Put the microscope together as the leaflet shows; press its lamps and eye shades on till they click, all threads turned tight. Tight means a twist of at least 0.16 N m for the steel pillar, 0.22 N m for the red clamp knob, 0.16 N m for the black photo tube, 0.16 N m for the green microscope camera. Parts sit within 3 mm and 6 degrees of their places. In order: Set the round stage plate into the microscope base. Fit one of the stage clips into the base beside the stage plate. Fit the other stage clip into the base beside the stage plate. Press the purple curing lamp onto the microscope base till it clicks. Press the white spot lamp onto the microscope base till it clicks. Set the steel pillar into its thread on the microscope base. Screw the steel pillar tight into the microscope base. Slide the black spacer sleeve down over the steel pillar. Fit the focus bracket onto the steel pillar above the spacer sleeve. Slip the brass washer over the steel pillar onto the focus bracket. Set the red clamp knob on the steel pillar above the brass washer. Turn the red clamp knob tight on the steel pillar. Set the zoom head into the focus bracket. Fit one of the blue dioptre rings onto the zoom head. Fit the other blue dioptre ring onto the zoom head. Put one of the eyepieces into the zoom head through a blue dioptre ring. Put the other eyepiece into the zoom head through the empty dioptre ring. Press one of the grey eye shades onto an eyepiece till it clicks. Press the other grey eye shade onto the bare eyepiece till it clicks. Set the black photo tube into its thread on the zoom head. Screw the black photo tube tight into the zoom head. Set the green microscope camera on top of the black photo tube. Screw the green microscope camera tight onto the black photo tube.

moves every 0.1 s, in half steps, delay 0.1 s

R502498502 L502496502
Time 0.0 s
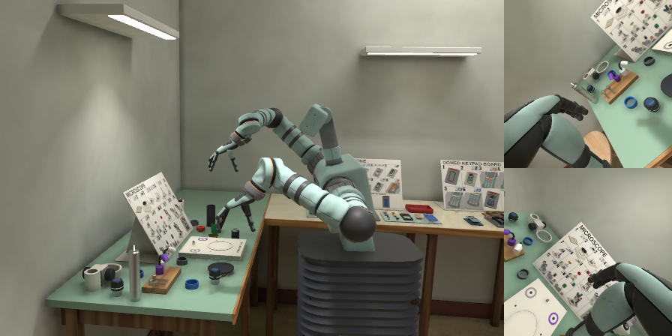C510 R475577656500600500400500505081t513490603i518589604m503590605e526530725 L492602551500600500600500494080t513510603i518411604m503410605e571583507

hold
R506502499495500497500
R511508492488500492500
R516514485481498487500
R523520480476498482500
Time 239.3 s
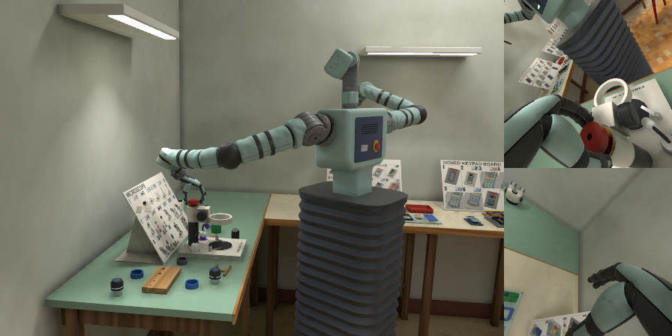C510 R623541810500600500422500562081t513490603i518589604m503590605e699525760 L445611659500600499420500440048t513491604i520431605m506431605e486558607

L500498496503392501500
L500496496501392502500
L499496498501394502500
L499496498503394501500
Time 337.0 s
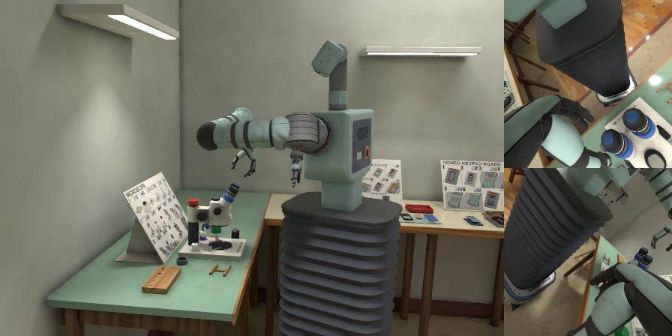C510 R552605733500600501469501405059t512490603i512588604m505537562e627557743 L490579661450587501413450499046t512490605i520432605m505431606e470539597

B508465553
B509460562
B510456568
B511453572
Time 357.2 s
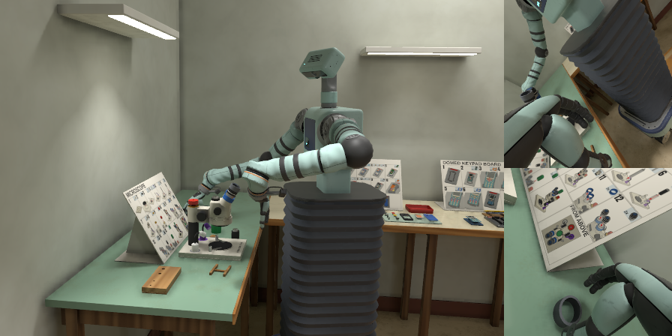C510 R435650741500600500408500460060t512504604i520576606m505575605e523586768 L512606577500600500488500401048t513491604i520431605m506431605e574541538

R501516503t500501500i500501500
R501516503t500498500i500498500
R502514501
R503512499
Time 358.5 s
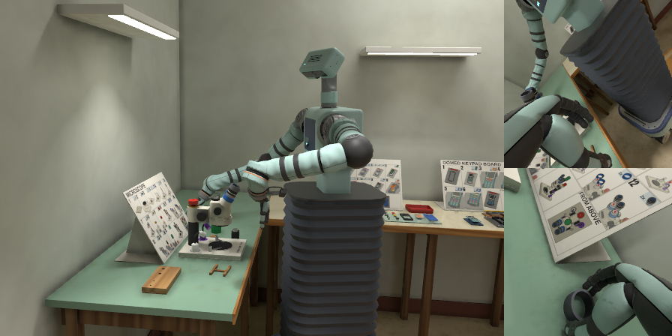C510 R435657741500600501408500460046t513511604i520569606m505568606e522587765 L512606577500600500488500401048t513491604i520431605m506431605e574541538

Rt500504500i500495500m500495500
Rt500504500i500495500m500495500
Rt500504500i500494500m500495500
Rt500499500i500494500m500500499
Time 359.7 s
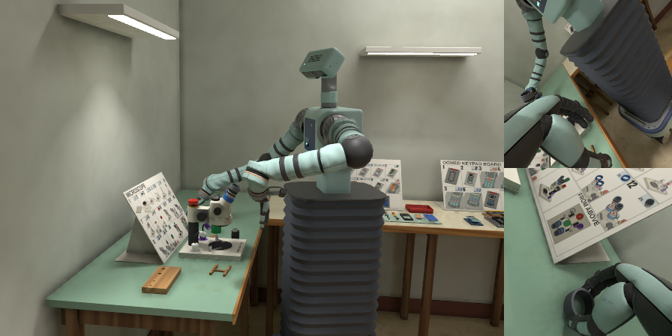C510 R435654741500600501408500460033t513516604i520562605m504561605e523586767 L512606577500600500488500401048t513491604i520431605m506431605e574541538

R502464501
R502478501
hold
hold
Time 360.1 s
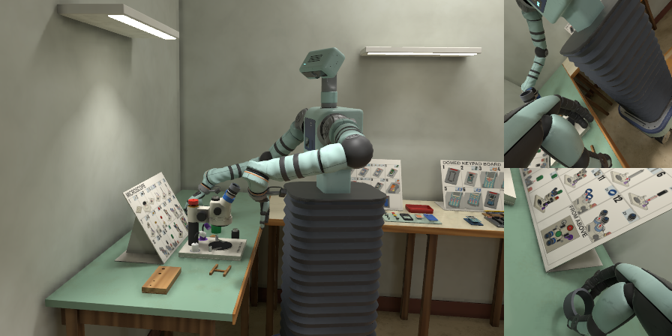C510 R435648741500600501408500460033t513516604i520562605m504561605e524585769 L513606577500600500488500401048t513491604i520431605m506431605e574541538

R504470497499490502500
R508442493500480504500
R520420481501470507500
R530406468502460510500
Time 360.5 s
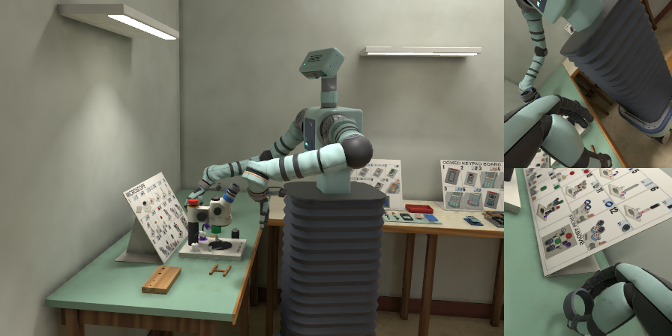C510 R436640740497600501413498451033t513516604i520562605m504561605e525582775 L512606577500600500488500401048t513491604i520431605m506431605e574541538

R542404453504450511500
R552408440504442511500
R558416432506438511500
R560422429509436513500
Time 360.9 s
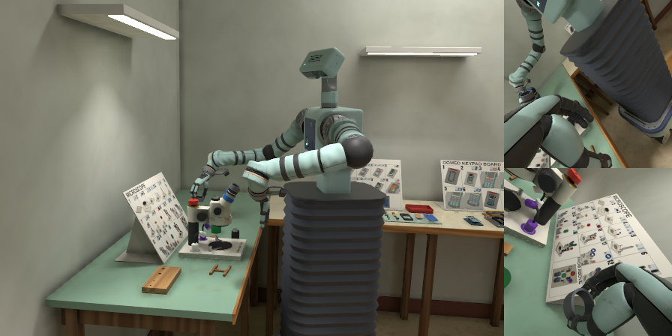C510 R445620728487599502439494421032t513516604i520562605m504561605e527575782 L513606577500600500488500401048t513491604i520431605m506431605e574541538

R561430427511436514500
R563438428512436512500e479482497
R563442428514438513500t502533488
R564444424516438512500
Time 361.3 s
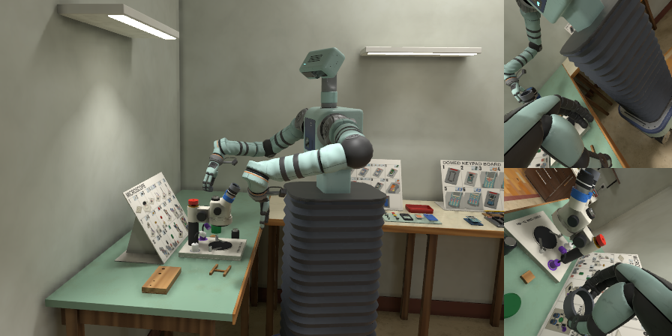C510 R458606712475597503483498402032t513516604i520562605m504561605e523571783 L512606577500600500488500401048t513491604i520431605m506431605e574541538

R565446422518438513500
R563448421519438511500
R565450418522438510500
R569452413524440511500
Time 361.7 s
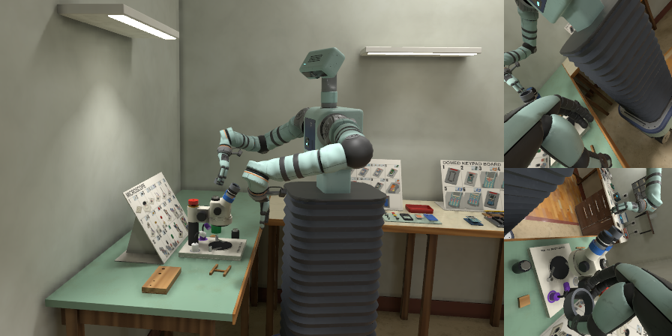C510 R471594695464593503528514405032t513516604i520562605m504561605e510563775 L513606577500600500488500401048t513491604i520431605m506431605e574541538

R570454411525444514500e428462418
R571456410525448512500e430458403
R566464412522454510500
R557474421518462508500
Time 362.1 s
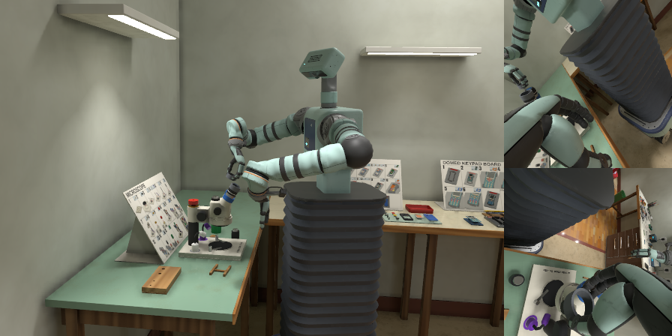C510 R486585675454589503561534429032t513516604i520562605m504561605e495554755 L512606577500600500488500401048t513491604i520431605m506431605e574541538

R538492438515472505500
R520508457510482502500
R503518479504490502500
R490520498
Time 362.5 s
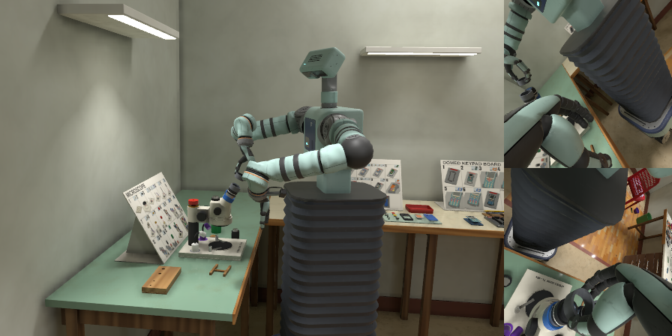C510 R492585662450586503571544445032t513516604i520562605m504561605e491551742 L513606577500600500488500401048t513491604i520431605m506431605e574541538

R494512504
hold
hold
R502498501
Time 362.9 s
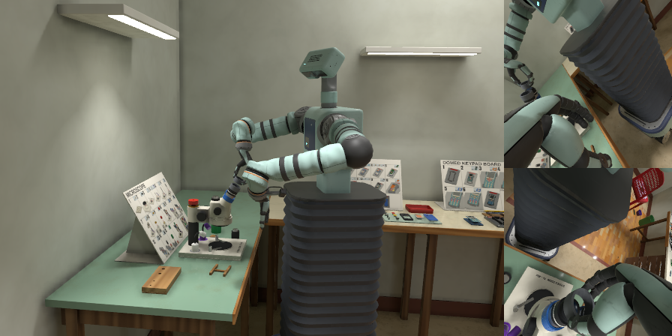C510 R491588662450586503572544446032t513516604i520562605m504561605e492553742 L512606577500600500488500401048t513491604i520431605m506431605e574541538

hold
R499502502
R499504502501500503500
R498506504
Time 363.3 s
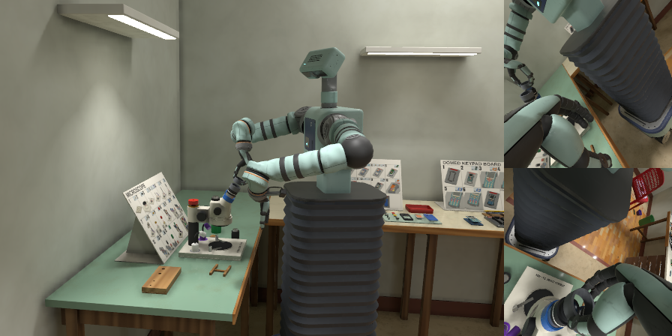C510 R490588662449586503572544446032t513516604i520562605m504561605e492553741 L513606577500600500488500401048t513491604i520431605m506431605e574541538

R496506503
R496506503
R496504503
R496506503
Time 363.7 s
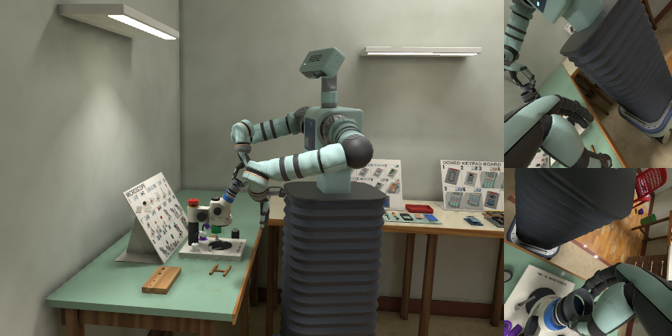C510 R489590662449586503571545446032t513516604i520562605m504561605e492554742 L512606577500600500488500401048t513491604i520431605m506431605e574541538

R496506503
R496506503e504514497
R497506501
R495508502
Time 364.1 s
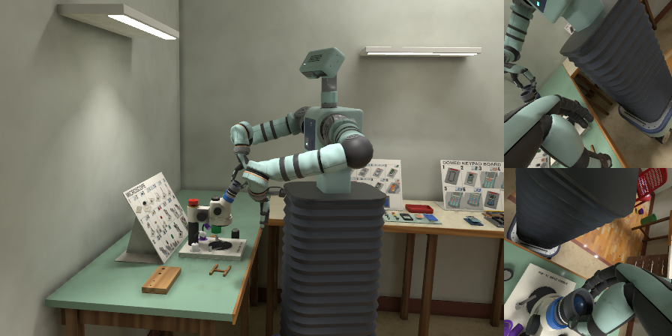C510 R488592662449586503571545446032t513516604i520562605m504560605e493556742 L513606577500600500488500401048t513491604i520431605m506431605e574541538

R492510503
R490514502
R489516504
R489514504 L496498503
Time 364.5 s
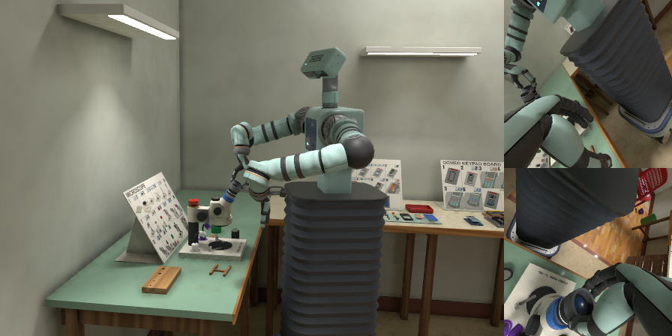C510 R488592662448586503571545446032t513515604i520561605m504560604e493557742 L513605577500600500488500401048t513491604i520431605m506431605e574541538

hold
hold
R496504503
R502498501t502526493i499488498m500489497
R502498501t501509498i500496499m500496499
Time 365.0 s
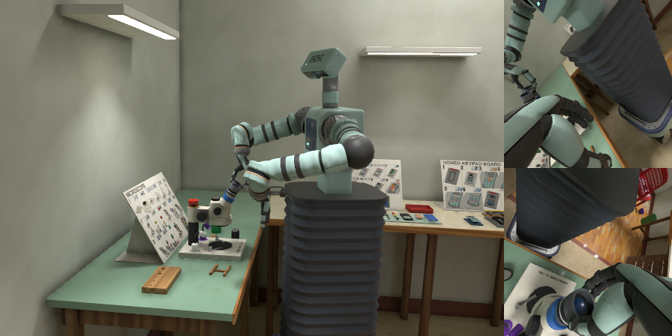C510 R488592662448586503571545446032t512515604i520561605m504560604e493557742 L513606577500600500488500401048t513491604i520431605m506431605e574541538

Rt500499500i500501500m500500499
Rt500499500m500501500
Rt500499500i500502500m500502500
Rt500499500i500502500m500502500
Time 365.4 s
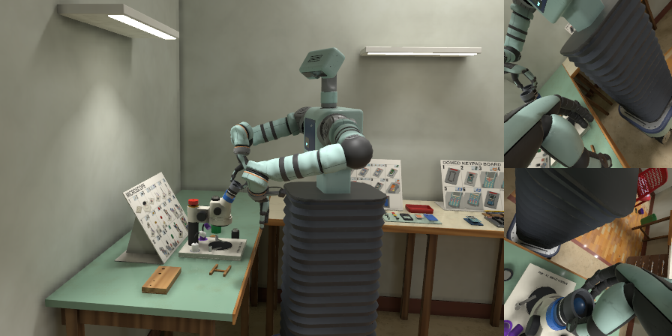C510 R488592662449586503571545446037t513512604i520562605m504561604e493557742 L512606577500600500488500401048t513491604i520431605m506431605e574541538

Rt500495500i500506500m500506500
Rt500494500i500506500m500507501
Rt500496500m501506501
Rt500499500
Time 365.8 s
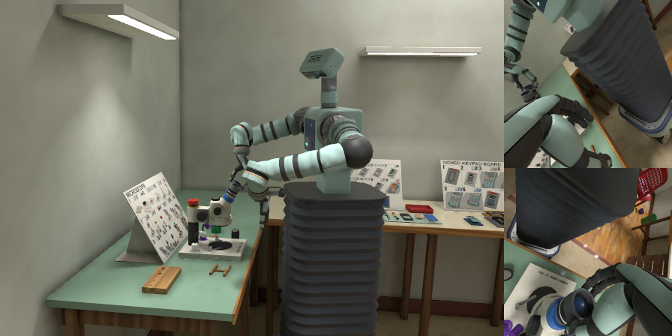C510 R488592662449586503571545446047t513508604i520568605m504567605e493557742 L512606577500600500488500401048t513491604i520431605m506431605e574541538

R505494503t500501500
R510484502
R515474501t500501500
R521464503
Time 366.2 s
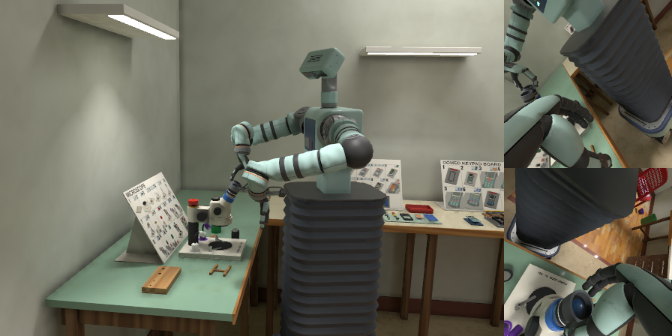C510 R490590662448586503571545446048t513508604i520569605m505569605e492554741 L512606577500600500488500401048t513491604i520431605m506431605e574541538

R524458511500500496500i500501500m500501500
R515468534498500490500
R502488556499500488500t500499500m500501500e510504553
R488524572500502482500
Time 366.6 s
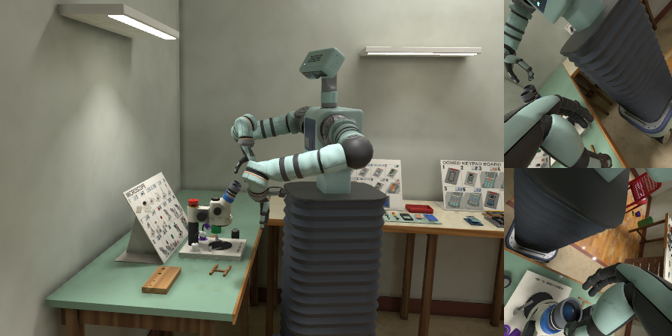C510 R493584668453588502574540446049t513508604i520570605m505570605e492551748 L512606577500600500488500401048t513491604i520431605m506431605e574541538

R477558578498502477500
R475580568497502474500
R479592554499504473500
R483598541499504473500e539562516
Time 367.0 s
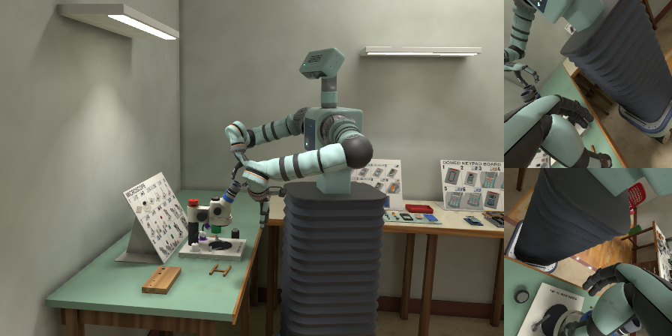C510 R489598681469595501578526444050t513508604i520570605m505570605e501562761 L512606577500600500488500401048t513491604i520431605m506431605e574541538

R486602529499502473500
R491606520498502475500
R495604515499502478500
R497588512500502482500
